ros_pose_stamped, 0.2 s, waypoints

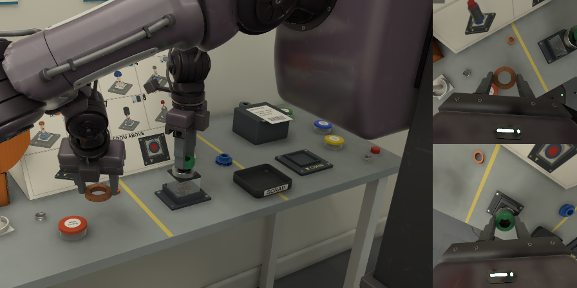R 437 59 97, 0 0 -100, 56 -83 0, 41. L 435 257 80, 34 -24 -91, -56 -83 0, 51. Base. Camera -384 603 594, 72 -55 -42, -58 -81 7
right_pose: {position: {x: 0.4371, y: 0.0586, z: 0.0966}, orientation: {x: 0.957, y: 0.291, z: 0.000, w: 0.000}}
right_gripper: {position: 0.0406}
left_pose: {position: {x: 0.4349, y: 0.2572, z: 0.0802}, orientation: {x: 0.935, y: -0.284, z: 0.204, w: 0.064}}
left_gripper: {position: 0.0511}
base: {forward: 0.0000, left: 0.0000, turn_left: 0.000}

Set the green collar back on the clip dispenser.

right_pose: {position: {x: 0.4362, y: 0.0587, z: 0.0951}, orientation: {x: 0.999, y: 0.050, z: -0.001, w: -0.004}}
right_gripper: {position: 0.0260}
left_pose: {position: {x: 0.4349, y: 0.2572, z: 0.0803}, orientation: {x: 0.935, y: -0.284, z: 0.204, w: 0.064}}
left_gripper: {position: 0.0430}
base: {forward: -0.0001, left: -0.0001, turn_left: 0.000}
